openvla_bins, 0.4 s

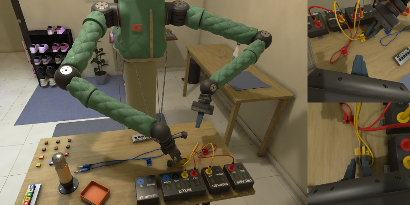R 121 265 1014, 44 65 62, 32 53 -79, 19. L 230 122 1072, -28 96 -6, -91 -24 35, 0. Base. Camera 817, 1 -83 -56

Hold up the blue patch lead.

116 79 128 128 129 129 44 128 128 128 128 128 128 0 128 128 128
